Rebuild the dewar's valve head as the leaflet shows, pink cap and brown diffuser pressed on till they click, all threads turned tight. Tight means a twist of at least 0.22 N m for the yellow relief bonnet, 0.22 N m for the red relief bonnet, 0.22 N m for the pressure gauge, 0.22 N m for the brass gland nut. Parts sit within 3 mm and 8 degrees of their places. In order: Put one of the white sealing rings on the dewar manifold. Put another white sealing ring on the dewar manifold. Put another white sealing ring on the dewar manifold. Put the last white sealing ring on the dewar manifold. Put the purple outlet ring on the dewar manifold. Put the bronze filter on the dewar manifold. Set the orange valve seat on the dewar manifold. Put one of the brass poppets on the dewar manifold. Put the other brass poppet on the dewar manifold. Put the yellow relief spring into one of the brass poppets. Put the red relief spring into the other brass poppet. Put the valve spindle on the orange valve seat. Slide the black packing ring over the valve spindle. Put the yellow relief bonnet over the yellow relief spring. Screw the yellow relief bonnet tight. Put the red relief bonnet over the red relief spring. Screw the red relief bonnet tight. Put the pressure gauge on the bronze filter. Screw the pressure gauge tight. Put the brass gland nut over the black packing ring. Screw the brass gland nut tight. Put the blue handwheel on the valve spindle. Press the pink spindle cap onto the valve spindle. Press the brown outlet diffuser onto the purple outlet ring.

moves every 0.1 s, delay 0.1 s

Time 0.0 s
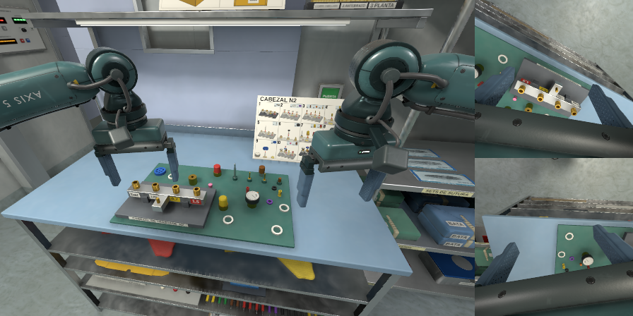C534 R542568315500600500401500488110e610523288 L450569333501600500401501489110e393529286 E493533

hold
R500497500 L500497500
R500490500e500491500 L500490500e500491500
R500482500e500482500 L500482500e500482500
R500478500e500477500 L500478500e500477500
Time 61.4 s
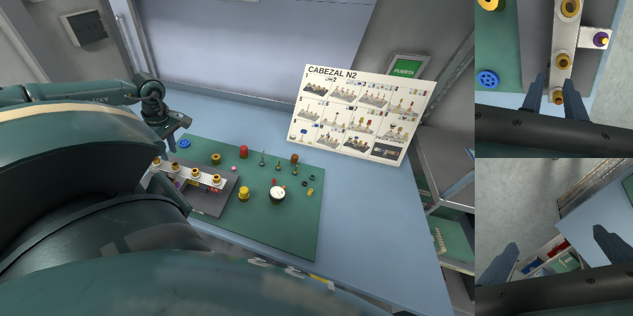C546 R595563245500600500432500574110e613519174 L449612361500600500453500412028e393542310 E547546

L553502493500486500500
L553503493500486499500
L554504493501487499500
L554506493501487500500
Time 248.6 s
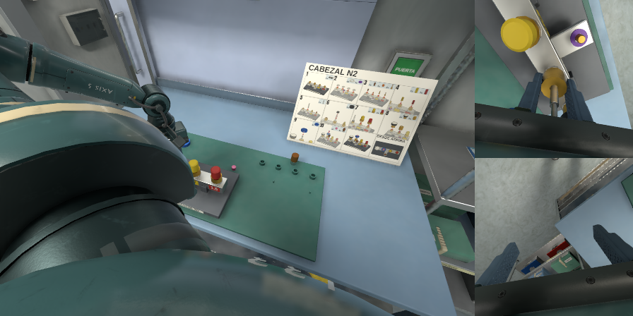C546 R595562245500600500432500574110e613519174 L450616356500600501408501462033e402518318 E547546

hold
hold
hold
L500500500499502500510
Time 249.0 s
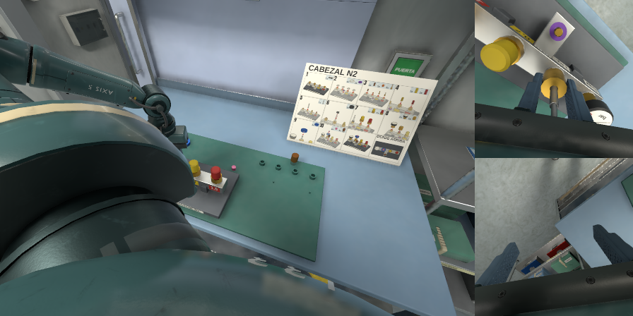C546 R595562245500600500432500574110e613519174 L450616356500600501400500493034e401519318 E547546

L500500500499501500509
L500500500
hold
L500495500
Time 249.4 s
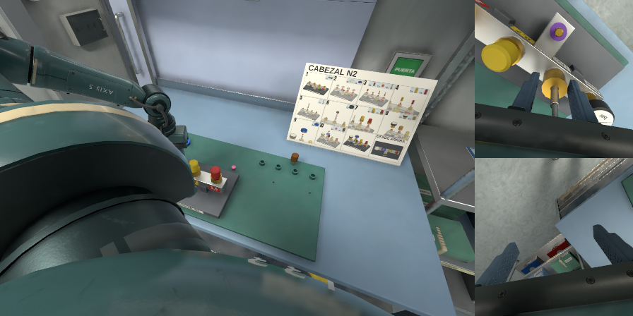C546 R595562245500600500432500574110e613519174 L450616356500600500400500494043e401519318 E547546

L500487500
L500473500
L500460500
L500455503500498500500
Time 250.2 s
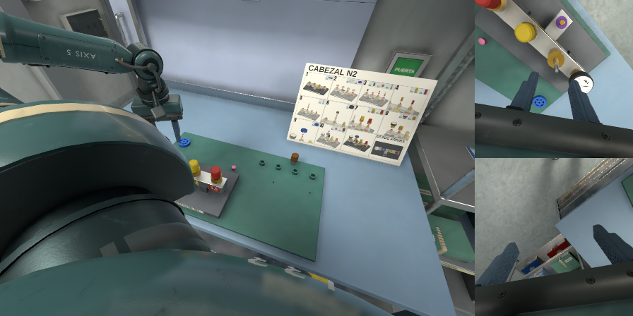C546 R595562246500600500432500574110e613519174 L450595361500600500402500481050e399513311 E547546

L495530545500477501500
L495535546500477501500
L495537545501477500500
L495538545501477500500
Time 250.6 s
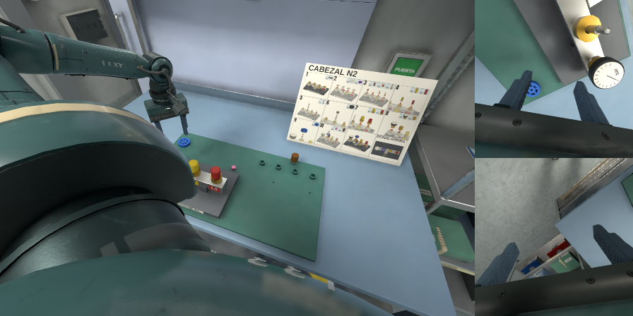C546 R595562245500600500432500574110e613519174 L448607379500600499413499451063e404523323 E547546

L495538545501477501500
L496536543501480501500
L496531537501485500500
L497525528501490500500
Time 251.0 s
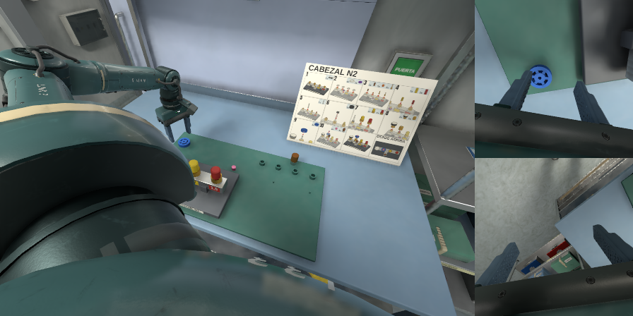C546 R595562245500600500432500574110e613519174 L446622397500600499432499427063e413539334 E547546

L498520516
L499513507
hold
L500501501
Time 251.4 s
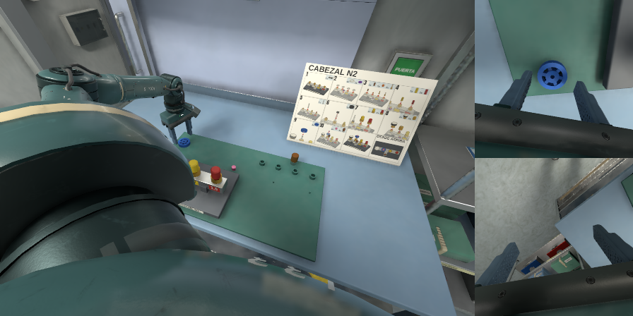C546 R595562245500600500432500574110e613519174 L446630403500600499437500423063e419549338 E547546

hold
hold
L500504500
L500509501
L500513501
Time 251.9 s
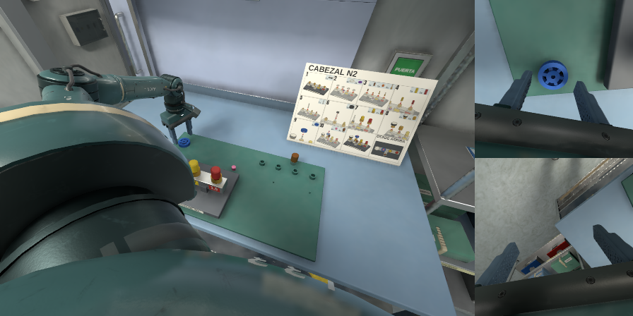C546 R595562245500600500432500574110e613519174 L446630404500600500437500423063e419549339 E547546

L500513501
L500511500
L500508500
hold
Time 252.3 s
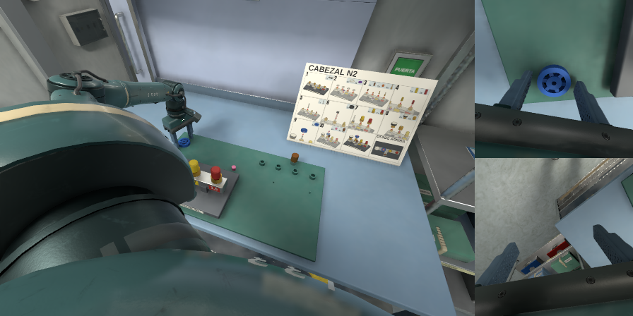C546 R595562245500600500432500574110e613519174 L446635404500600500436500423063e421552339 E547546

hold
hold
L500500500500500500478
hold
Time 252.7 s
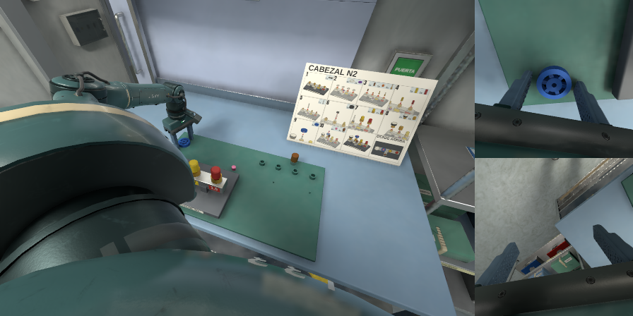C546 R595562245500600500432500574110e613519174 L446636404500600500436500423063e421552339 E547546

hold
hold
hold
L500500500500500500492
L500495499
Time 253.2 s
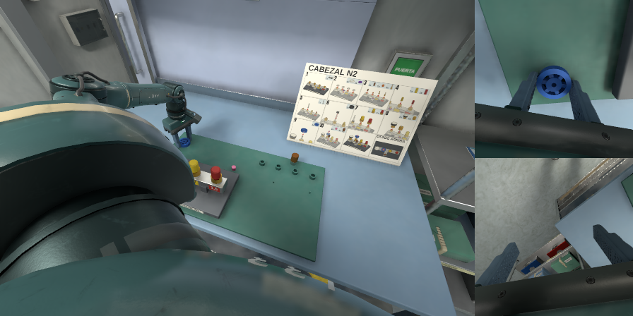C546 R595562245500600500432500574110e613519174 L446636404500600500437500423047e421552339 E547546

L500487497
L500476489
L500466477
L500460466
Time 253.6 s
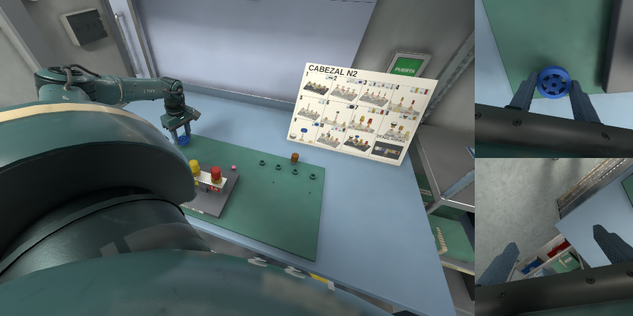C546 R595562245500600499432500574110e613519174 L446629401500600500436500423047e418548338 E547546

L500459461
L500459458e477458474
L500459458
L500459457
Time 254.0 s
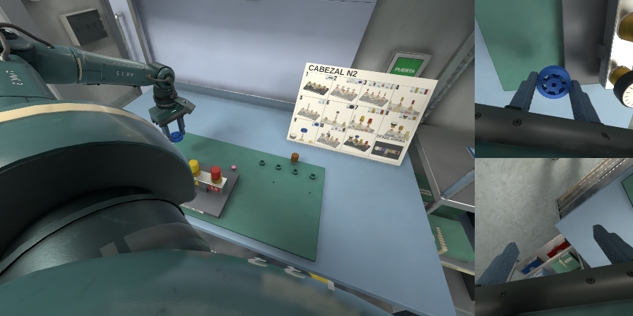C546 R595562245500600499432500574110e613519174 L446612384500600500436500423047e408530329 E547546

L500461456
L500465459
L500471464
L500482473
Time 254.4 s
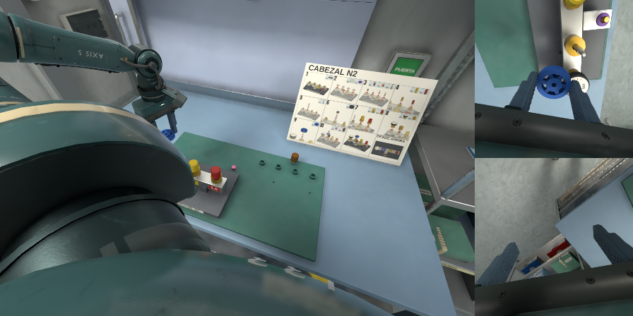C546 R595562245500600500432500574110e613519174 L445597367499600500436500423047e401515316 E547546

L500494482
L500502491
hold
hold
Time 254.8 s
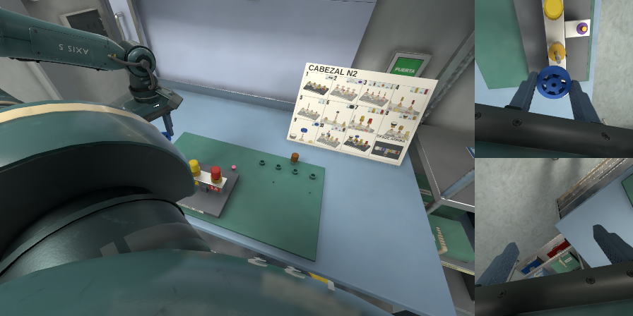C546 R595562245500600500432500574110e613519174 L445595360500600500436499423047e400510309 E547546

L500500500
hold
L502500498501500500500
L505500496
L508500493
L510500491
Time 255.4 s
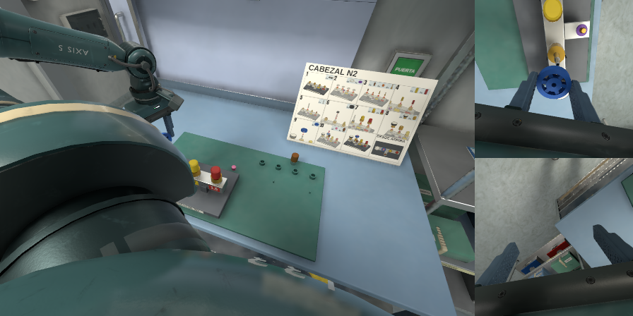C546 R595562245500600500432500574110e613519174 L446595359500600500436500423047e400510309 E547546

L509502492
L506505494
L504508497
L501508499
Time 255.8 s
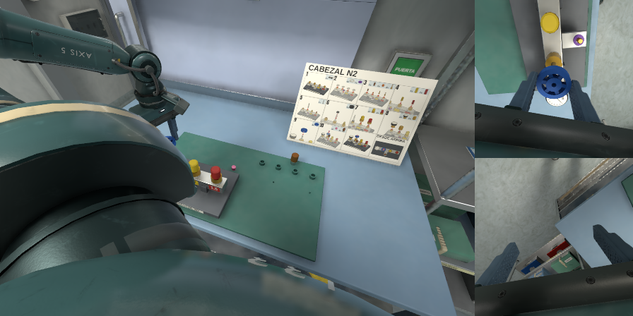C546 R595562245500600500432500574110e613519174 L450596356500600500436500423047e400510310 E547546

L500506500
hold
hold
hold
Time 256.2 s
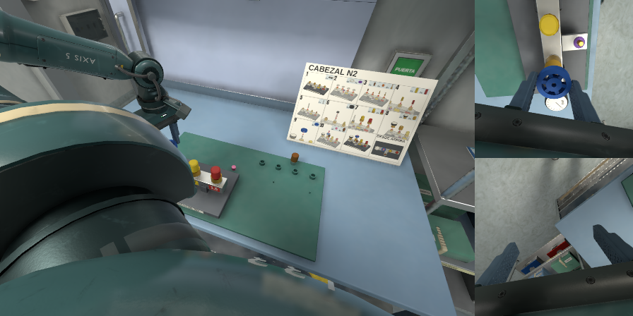C546 R595562245500600500432500574110e613519174 L450598356500600500436500423047e400510311 E547546

L500505500
L500509500
L500511500
L500509500500500500510
L500505500
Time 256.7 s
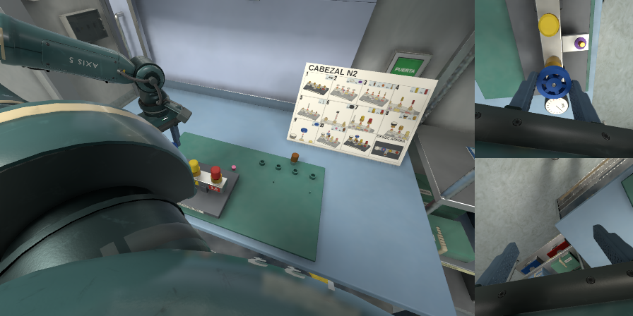C546 R595562245500600500432500574110e613519174 L450601356500600500436500423047e401511312 E547546

hold
hold
L500499500
L500492500500503500500
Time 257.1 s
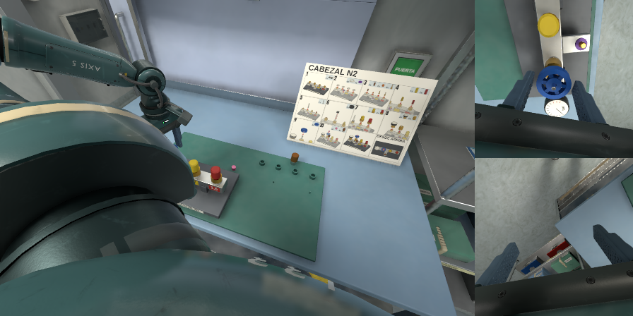C546 R595562245500600500432500574110e613519174 L450603356500600500437500423057e401512313 E547546

L502484501500507500474
L509479503500511500500
L520481505500514500500
L534492509499515500500
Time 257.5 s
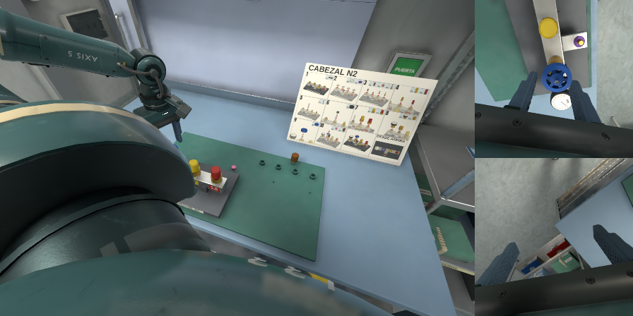C546 R595562245500600500432500574110e613519174 L452596357500600501428500431044e400511312 E547546

L544505513499516500500
L546520514500516500500
L544531512500516499500
L540537510500516500500
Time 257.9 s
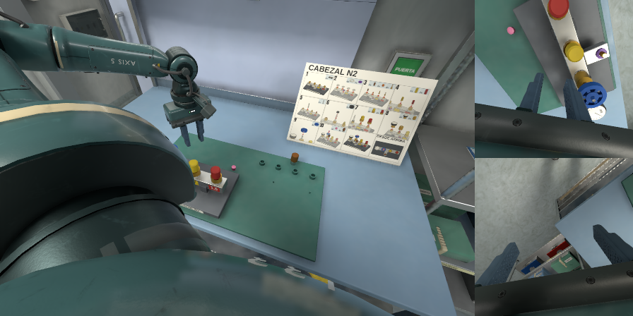C546 R595562245500600500432500574110e613519174 L470600361499600500414500449031e405522325 E547546

L538539510500516500500
L538541510500516500500
L537540510500515499500
L532536509500513500500
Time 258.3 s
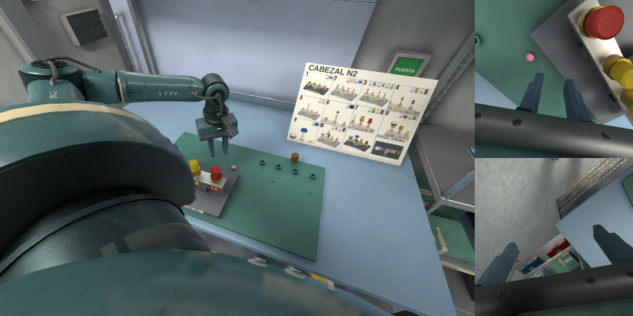C546 R595562245500600500432500574110e613519174 L486616366500600499404499470031e416545337 E547546

L526531507501509500500e525529509
L516524504501505500500
L508516502
L502508500
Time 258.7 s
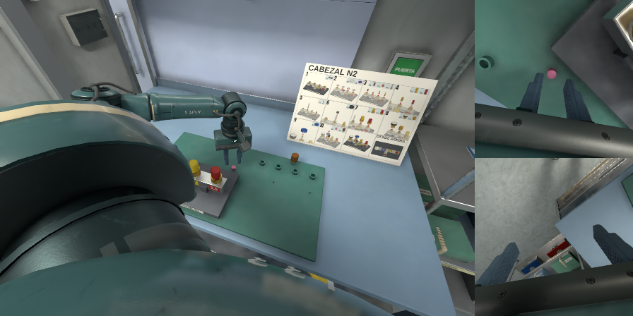C546 R595562245500600500432500574110e613519174 L495628369499600500402499482031e427559341 E547546

hold
L500500500
hold
L500501500
L500504501
L500509501
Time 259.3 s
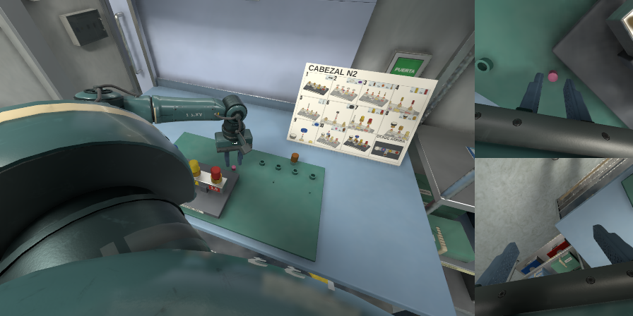C546 R595562245500600500432500574110e613519174 L496629369500600500402500481031e428560341 E547546

L500512501
L500513501
L500511501
L500508500
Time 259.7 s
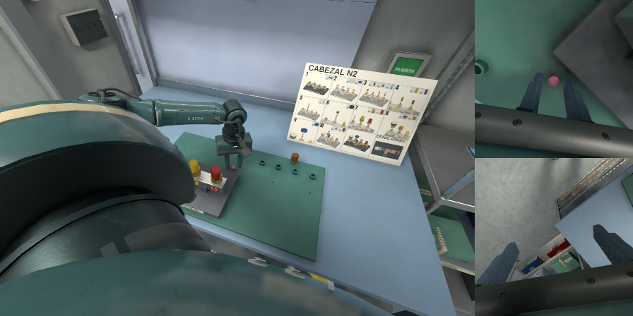C546 R595562245500600500432500574110e613519174 L496634369500600500402500481031e428562341 E547546

L500504500
hold
L500500500
L500500500500500500476
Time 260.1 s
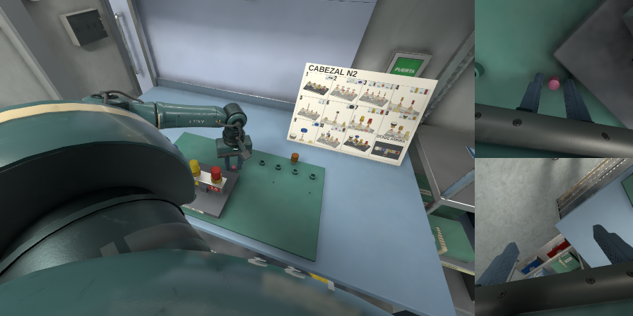C546 R595562245500600500432500574110e613519174 L496636369500600500402500481031e429563341 E547546

hold
hold
hold
L500498500
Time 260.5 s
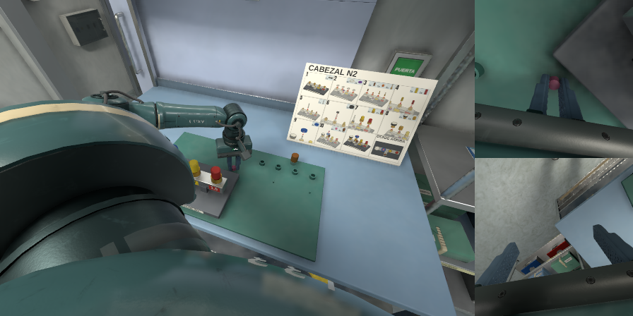C546 R595562245500600500432500574110e613519174 L496636369500600500402500481015e429563341 E547546

L500492500500497500500
L498484500500493500500
L490475497500489500500
L481468494500486500500
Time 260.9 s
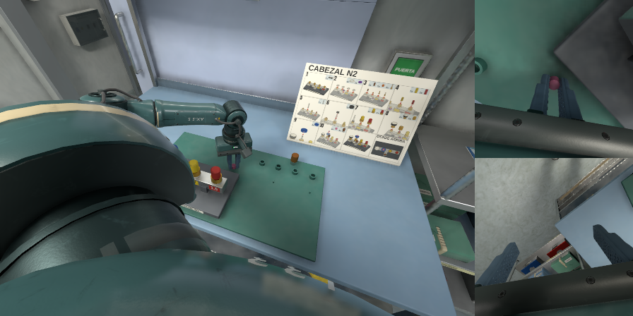C546 R595562245500600500432500574110e613519174 L495633369500600500403500477015e428561341 E547546

L472463492500484500500
L466463490500484500500
L463463490500484500500
L463463489500484500500
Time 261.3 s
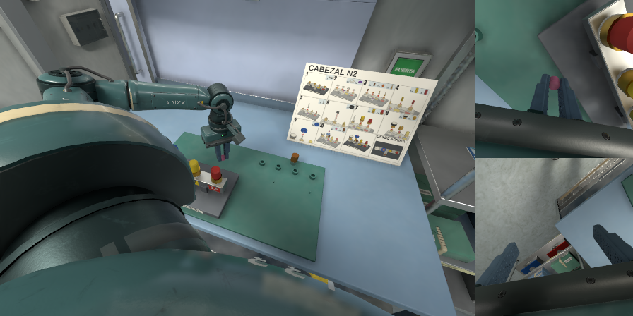C546 R595562245500600500432500574110e613519174 L485618366500600501410500457015e417547338 E547546

L463463490500484500500
L462464490499484500500
L460466489499484500500
L460470488500485500500e483459461
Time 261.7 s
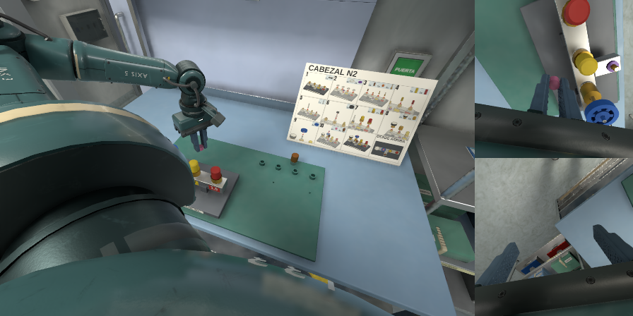C546 R595562245500600500432500574110e613519174 L469603362500600500423500437015e407524327 E547546

L462478489500488500500
L467486491500491500500
L478497494500495500500
L487505497
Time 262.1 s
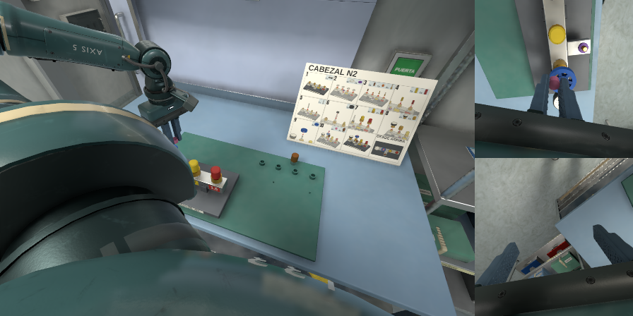C546 R595562245500600500432500574110e613519174 L453594357500600501435501424015e401510312 E547546

hold
L498502500
hold
hold
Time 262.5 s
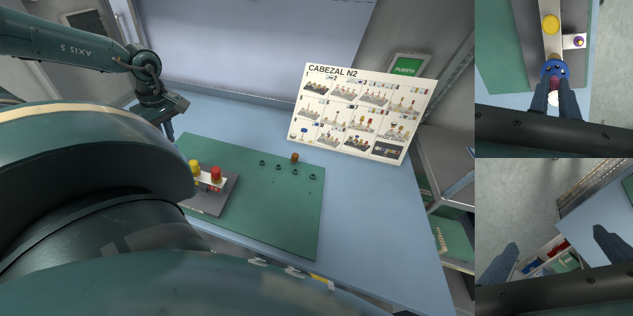C546 R595562245500600500432500574110e613519174 L450595356500600500437500423015e401508309 E547546

L500504499
L500508499
L500509499
L500507500
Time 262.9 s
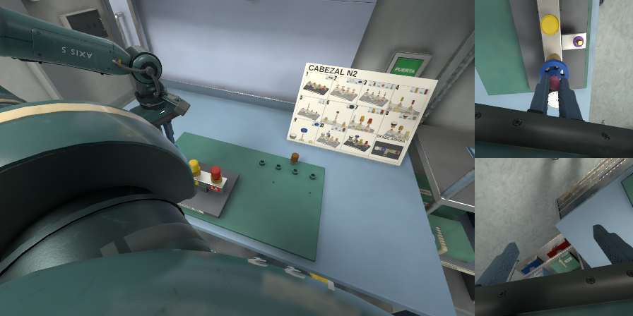C546 R595562245500600500432500574110e613519174 L450596356500600500437500423015e401508310 E547546

hold
hold
hold
L500503500
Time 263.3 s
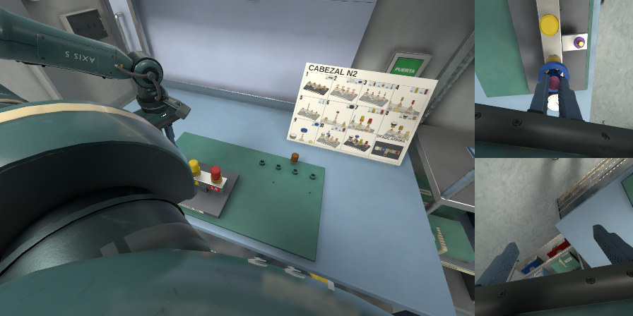C546 R595562245500600500432500574110e613519174 L450598356500600500436500423015e401509311 E547546

L500505500
L500507500
L499507500
L499508499
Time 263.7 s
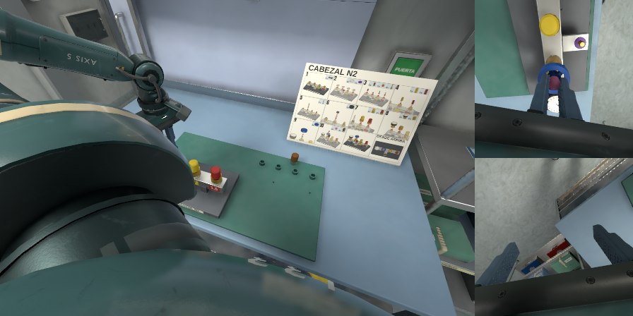C546 R595562245500600500432500574110e613519174 L450600356500600501437501423015e401509312 E547546

L499510499
L500510500
hold
hold
hold
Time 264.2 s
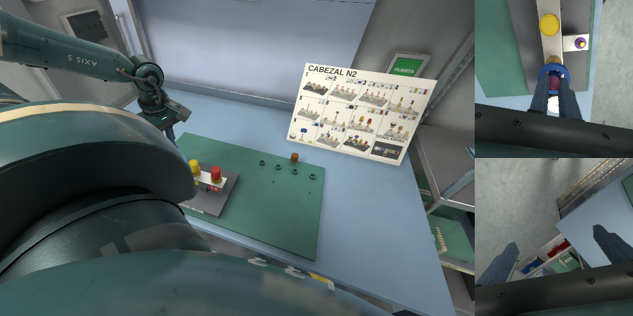C546 R595562246500600500432500574110e613519174 L450600356500600501437501423015e401510312 E547546

L499505500
L499500499
L500498500499500500500
L500496500
